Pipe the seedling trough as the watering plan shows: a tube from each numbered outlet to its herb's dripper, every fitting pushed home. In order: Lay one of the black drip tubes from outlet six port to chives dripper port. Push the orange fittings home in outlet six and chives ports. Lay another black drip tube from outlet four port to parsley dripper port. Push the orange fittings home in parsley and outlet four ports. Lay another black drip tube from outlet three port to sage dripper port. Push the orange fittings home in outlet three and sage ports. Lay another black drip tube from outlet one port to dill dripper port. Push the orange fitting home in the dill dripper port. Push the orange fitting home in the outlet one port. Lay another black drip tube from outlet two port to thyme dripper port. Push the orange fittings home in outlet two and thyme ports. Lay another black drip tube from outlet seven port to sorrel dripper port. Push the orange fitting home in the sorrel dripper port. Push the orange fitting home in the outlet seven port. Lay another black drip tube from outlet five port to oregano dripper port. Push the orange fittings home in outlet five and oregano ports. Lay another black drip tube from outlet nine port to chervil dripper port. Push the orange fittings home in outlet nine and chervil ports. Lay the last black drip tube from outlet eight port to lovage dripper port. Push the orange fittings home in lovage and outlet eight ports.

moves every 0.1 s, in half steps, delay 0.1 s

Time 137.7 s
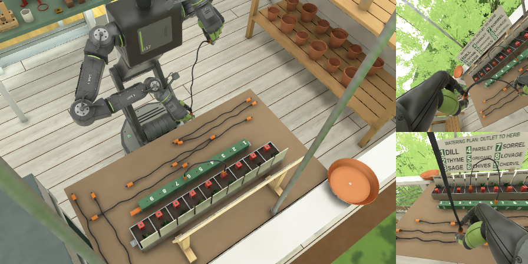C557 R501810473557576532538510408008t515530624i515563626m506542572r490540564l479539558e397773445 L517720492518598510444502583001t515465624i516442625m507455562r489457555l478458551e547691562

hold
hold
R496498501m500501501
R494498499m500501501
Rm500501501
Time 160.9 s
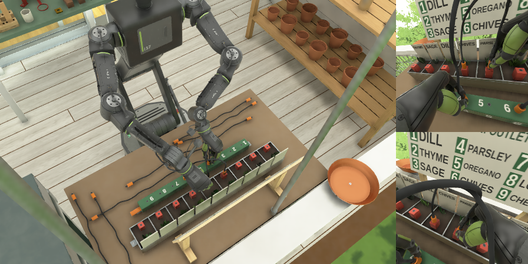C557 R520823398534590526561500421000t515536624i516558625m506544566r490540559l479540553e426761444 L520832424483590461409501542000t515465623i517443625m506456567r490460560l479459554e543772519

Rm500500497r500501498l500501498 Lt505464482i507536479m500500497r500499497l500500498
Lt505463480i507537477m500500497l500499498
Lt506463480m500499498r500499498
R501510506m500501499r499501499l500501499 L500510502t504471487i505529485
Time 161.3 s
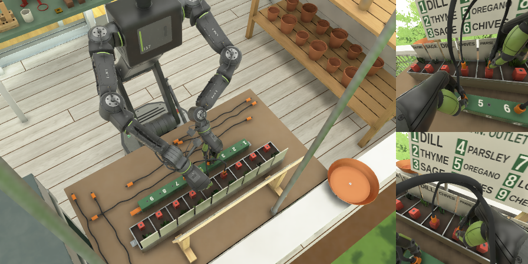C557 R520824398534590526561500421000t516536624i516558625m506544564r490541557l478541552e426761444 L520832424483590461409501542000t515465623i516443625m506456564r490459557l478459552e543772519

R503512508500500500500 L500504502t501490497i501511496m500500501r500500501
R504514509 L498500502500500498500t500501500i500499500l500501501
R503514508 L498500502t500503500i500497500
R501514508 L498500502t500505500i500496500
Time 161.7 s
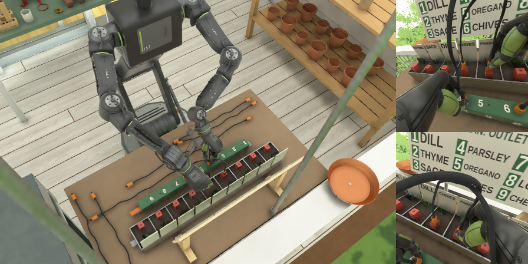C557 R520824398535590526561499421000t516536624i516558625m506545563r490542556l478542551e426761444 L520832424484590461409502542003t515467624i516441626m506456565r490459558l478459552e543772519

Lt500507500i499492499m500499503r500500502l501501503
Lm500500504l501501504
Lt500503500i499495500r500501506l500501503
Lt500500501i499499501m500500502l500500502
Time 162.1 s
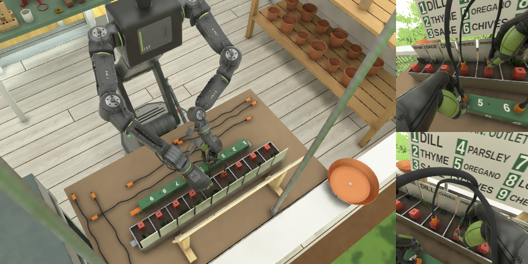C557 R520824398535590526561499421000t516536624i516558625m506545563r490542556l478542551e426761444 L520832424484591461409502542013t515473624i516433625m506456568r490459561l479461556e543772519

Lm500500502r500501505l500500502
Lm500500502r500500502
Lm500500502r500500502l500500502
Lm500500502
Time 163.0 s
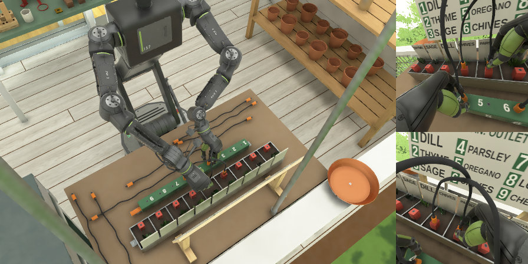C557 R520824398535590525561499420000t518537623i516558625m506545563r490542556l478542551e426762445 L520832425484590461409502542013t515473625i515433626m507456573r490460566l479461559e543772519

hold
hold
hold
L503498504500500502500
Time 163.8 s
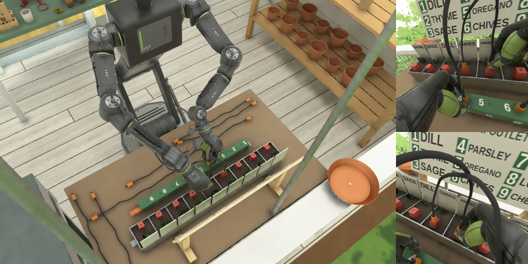C557 R520825398536590525561498421000t518537623i516558625m506545563r490542556l478542551e426763445 L520832425483590461409501542013t515473625i515434626m507456574r490460566l479461559e544772520

hold
hold
hold
L504500499
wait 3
Lt501494500i501506500
L500498500
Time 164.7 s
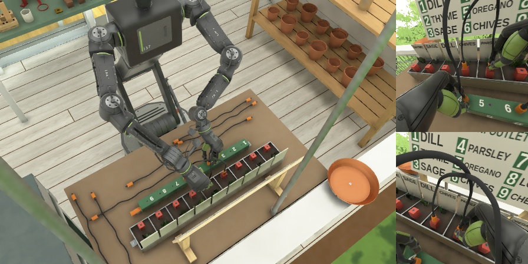C557 R520825398536590525561498421000t518537623i516558625m506545563r490542556l478542551e426763445 L521832425483590461409501542013t515473625i515434626m507456574r490460566l479461559e544772520

L500498500500500502500t500494500i500507500
Lt500494500i501506500
Lt500494500i501506500
Lt500492497i501508497
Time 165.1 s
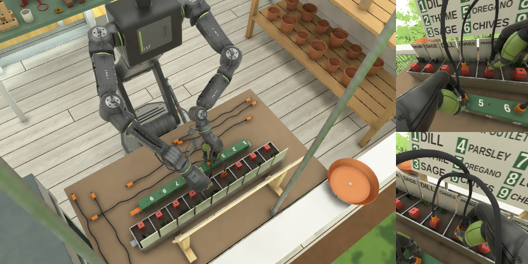C557 R520825398536590525561498421000t518537623i516558625m506545563r490542556l478542551e426763445 L521832425482590461409500542003t515467625i516441626m507456574r490460566l479461559e544772520

Lt502477491i504523490m500500498r500500497l500500498
Lt504464481i507535479m500500497
Lt506460478i509538477m500500497r500500497l501500497
Lt506460478m500500497r500500497
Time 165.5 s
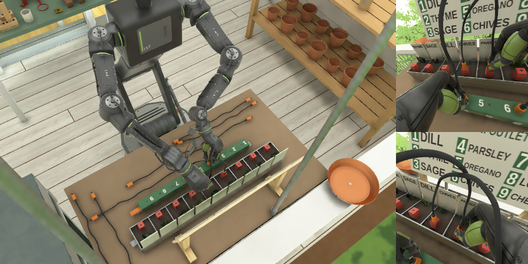C557 R520825398536590525561498421000t518537623i516558625m506545563r490542556l478542551e426763445 L521832425482590461409500542001t515465624i516443625m507456572r490460564l479461558e544772520

L502500502t505466483i507533482m500500497r500500497l501499498
L502502502t503474489i505526488m500500497r500500497l500500498
L502506502t503481493i504520492m500500497r500500497l500500498
L502508502t503479492i504522491m500500497l500500498
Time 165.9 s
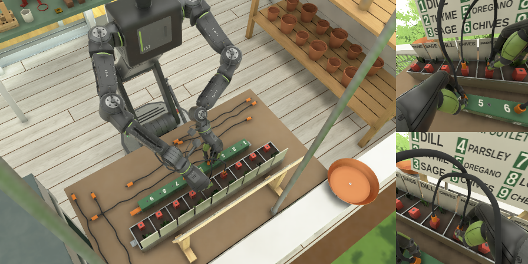C557 R520825398536590525561498421000t518537623i516558625m506545563r490542556l478542551e426763445 L521832425482590461409500542000t515464624i516442626m507456568r491460561l479460555e544772520

L500510500502500498500t503475490i503526488m500500497r500499497l500499498
L500510498t504472487i500530484m500500497l500499498
L500512502500500498500t507469485i505534482m500500497l500499498
Lt508465482i508536479m500499498r499499499
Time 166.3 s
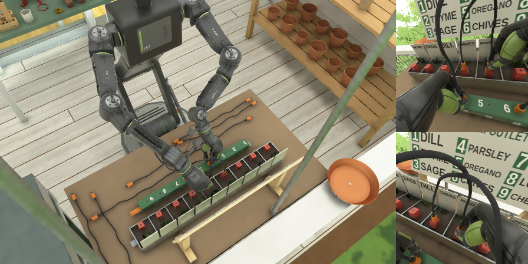C557 R520825398536590525561498421000t518537623i516558625m506545563r490542556l478542551e426763445 L520832424483590461409501542000t513464624i516442626m507456564r491459558l479459552e543772519

Lt509462479i509539475r499499499l500499499
hold
Lr500499499
L496512501499500492500i509539476r500498499
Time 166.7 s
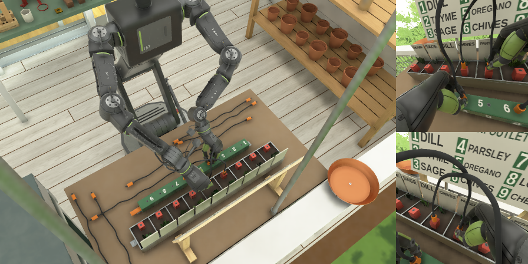C557 R520825398536590525561498421000t518537623i516558625m506545563r490542556l478542551e426763445 L520832424483590460409502542000t514463624i516442626m507455563r490458557l478458551e543772519

L492512499495500485500
hold
L498512500499500496500
hold
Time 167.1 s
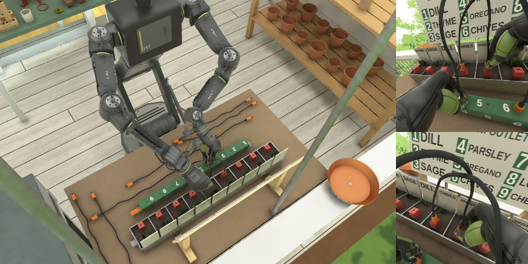C557 R520825398536590525561498421000t518537623i516558625m506545563r490542556l478542551e426763445 L520833424489590458410509542000t514463624i516442626m507455563r490457556l478458551e541773518

hold
L500524502
L498534502
L499534504
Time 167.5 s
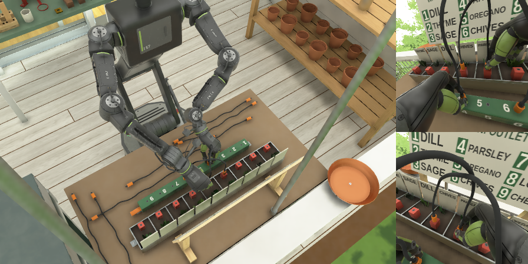C557 R520825398536590525561498421000t518537623i516558625m506545563r490542556l478542551e426763445 L520834424490590457410510542000t517462623i516442626m507455563r490457556l478458551e541774518

Lt503466481
Lt498473483i507533478
Lt498473484
hold
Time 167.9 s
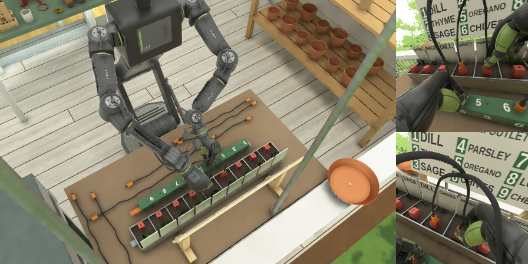C557 R520825398536590525561498421000t518537624i516558625m506545563r490542556l478542551e426763445 L520835423490590457410510542000t523453620i517448624m507455562r490457556l478458551e540775518

Li507534478
L499512506t498476487i507531481m500500501
L498504502502500500500t495491495i503516491m500500502r500502504l500500502
L500498500500500500500t493511502i500496499m500501506r500504505l501502506e497492496
L500496502t492520503i498487501m500501508r500502509l501502505
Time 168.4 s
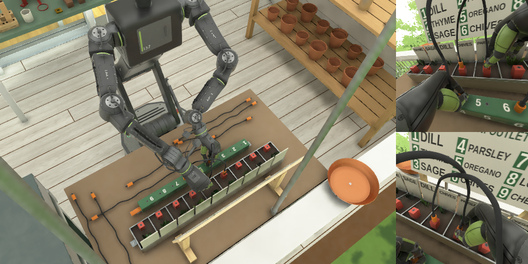C557 R520825398536590525561498421000t518537624i516558625m506545563r490542556l478542551e426762445 L519835423490590457410511542000t521455621i517446624m507455564r490459559l478459553e540774518

R500524510 L500494502500500500500m500501508r500501506l500501503
Lt495513503i498489502m499500505r500500504l500500502
Lt499505501i500496501m499500505r500500502
Lt500501500m499500506l500500502
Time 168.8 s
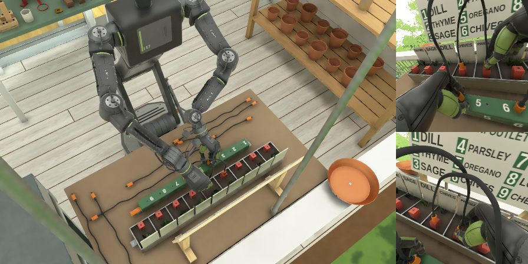C557 R520825398536590525561498421000t518537624i516558625m506545563r490542556l478542551e426762445 L519835423491590457410511542014t515473625i515434625m506456572r490460565l478460557e540774518

Lt500499500m500500506
L502496502
L503492504m500500502
L503490506m500501500l501501501
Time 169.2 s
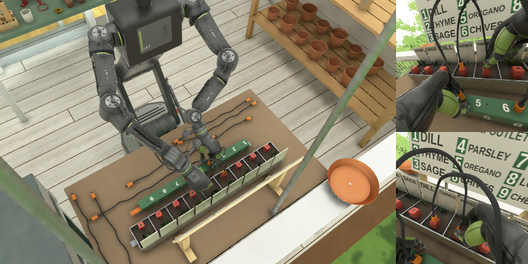C557 R520825398536590525561498421000t518537624i516558625m506545563r490542556l478542551e426762445 L519834423491590457410511542013t515473624i516433626m506456578r490460566l478460558e541773518

L501494508m500500498
Lm500501498
L500498502m500500498
Lm500500498
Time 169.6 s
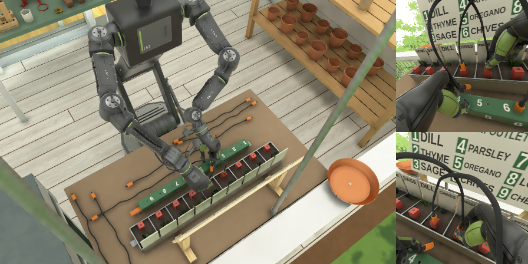C557 R520825398536590525561498421000t518537624i516558625m506545563r490542556l478542551e426762445 L520833424491590457410511542012t515473624i516434626m506457576r490460566l479461559e541773518

hold
hold
L504498501494494503500
L506496501487486504500
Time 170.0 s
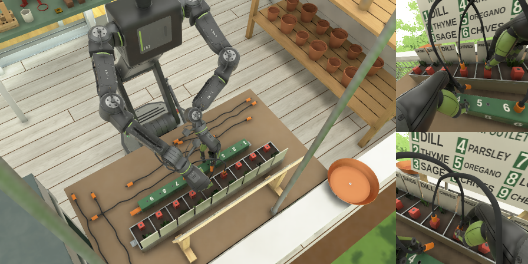C557 R520825398536590525561498421000t518537624i516558625m506545563r490542556l478542551e426762445 L520833424491589455409510540012t515473624i516434626m506456575r490460566l479461559e542773518

L506496501483484505500
L504496501483484507500
L504498501483482507500
L506498501483482507500
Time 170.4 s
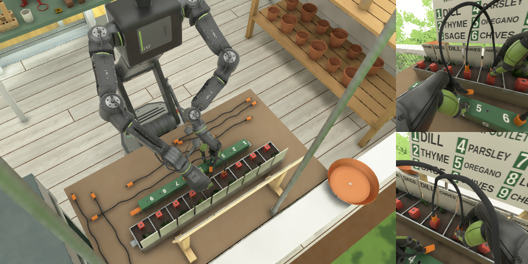C557 R520825398536590525561498421000t518537624i516558625m506545563r490542556l478542551e426762445 L521832423493582443404510526012t515473624i516434626m506456575r490460566l479461559e541777520

L506496501483484507500
L506496501485484507500
L504496501483482507500
L504496499483482507500e487528504
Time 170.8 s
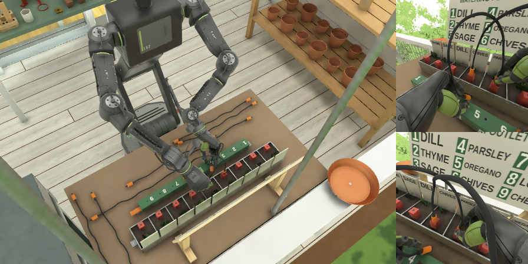C557 R520825398536590525561498421000t518537624i516558625m506545563r490542556l478542551e426762445 L522831423497574433401507513012t515473624i516434626m506456575r490460566l479461559e540780520

L504498499483482507500e485536509
L506498501483482505500e483536509
L506496501485484505500e481536510
L506496501485484507500e479536510
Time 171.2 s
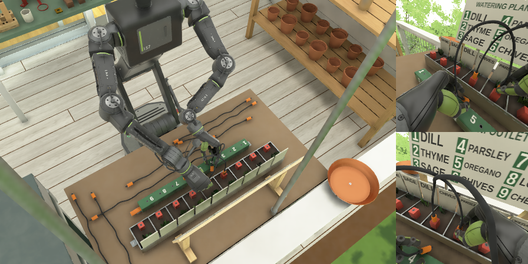C557 R520825398536590525561498421000t518537624i516558625m506545563r490542556l478542551e426762445 L523830422502565424400503499012t515473624i516434626m506456575r490460566l479461559e536788522

L504498501489490504500
L502498502496496501500
hold
L500500500
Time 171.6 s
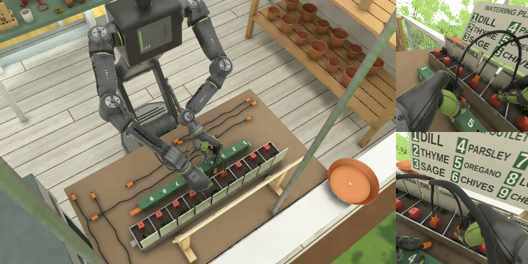C557 R520825398536590525561498421000t518537624i516558625m506545563r490542556l478542551e426762445 L523829422505562421400501494012t515473624i516434626m506456575r490460566l479461559e535791523

hold
hold
hold
hold
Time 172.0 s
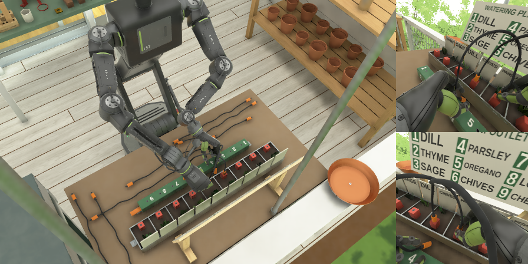C557 R520825398536590525561498421000t518537624i516558625m506545563r490542556l478542551e426762445 L523830422505562421400501494012t515473624i516434626m506456575r490460566l479461559e534791523

hold
L505494503t500496500i500504500
L505490503t500495500i500506500
L505488503t500495500i500506500
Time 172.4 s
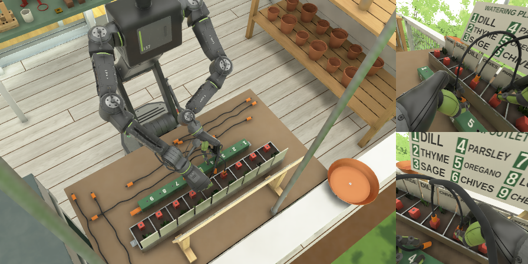C557 R520825398536590525561498421000t518537624i516558625m506545563r490542556l478542551e426762445 L524829422505562421400501494008t515470625i516437626m506457575r490460566l479461559e535790523

L505488503t500495500i500506500
L507484503t500495500i500506500
L507476503t500495500i501506500
L507460503t500495500i501507500
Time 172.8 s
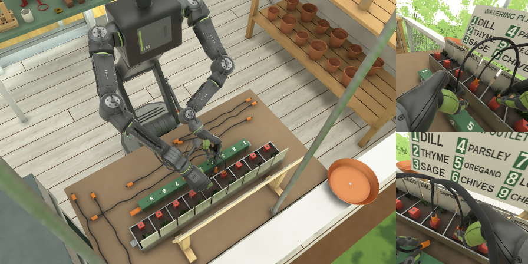C557 R520825398536590525561498421000t518537624i516558625m506545563r490542556l478542551e426762445 L525826423505562421400501494000t515465625i516443626m506457575r490460566l479461559e536790523

L507442503t500495500i501507499
L505434505t500495500i501506499
L506436509t500494500i501506498e522472500
L505438517498506500500t500493499e532472508
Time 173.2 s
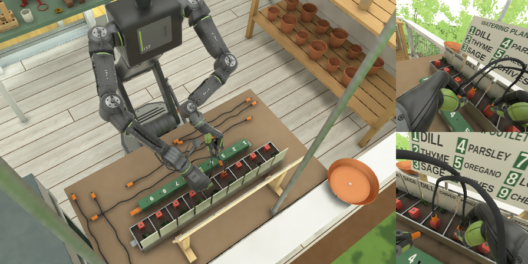C557 R520825398536590525561498421000t518537624i516558625m506545563r490542556l478542551e426762445 L526812424505562421400501494000t515460625i517448626m506457574r490460566l479461559e541784523

L501440526496512501500t500493499e540478519
L500444535496514501500t501493497i501506498e543482527
L501448538498514500500t502481492i503519492m500500497r500500498l500500498e542484529
L501456540498514500500t504468483i506532483r500500497l500500497e540486531
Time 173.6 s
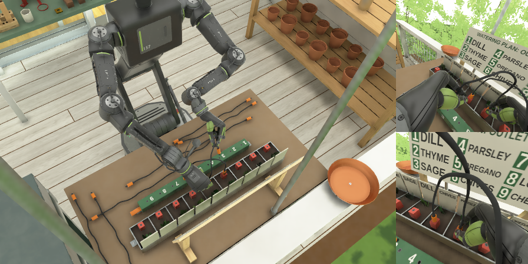C557 R520825398536590525561498421000t518536624i516558625m506545563r490542556l478542551e426762445 L525799431497560420400500504000t515458625i517448626m506457574r490460566l479461559e550780529

L499466541496514501500t506460476i508540474m500500497r500500497e537490534
L502474542498514500500t507461476m500500497r500500497l501499497e535492536
L502480542498512500500i508539474m500500497r500500497e533494539
L502482544498512500500t512469480i507530478m500500497r500500497l501499498
